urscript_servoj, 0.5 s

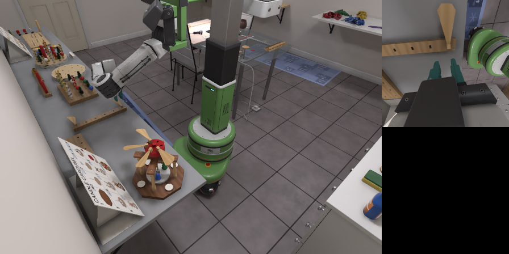R joints -5 66 107 108 -63 -85 -24, 527 -286 879, -1 4 -100, -99 -11 1, 28. Torso joints 515. Base. Camera 952 977 1718, -48 -58 -66, -78 63 1
servoj([-0.0892, 1.1434, 1.8595, 1.8775, -1.1033, -1.4869, -0.4178])
rq_move(180)
set_torso([0.515])
set_base([0.000, 0.000, 0.0000])

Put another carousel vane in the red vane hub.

servoj([0.0070, 1.1009, 1.8706, 1.7832, -1.0614, -1.4462, -0.3343])
set_base([0.000, 0.000, -0.0003])
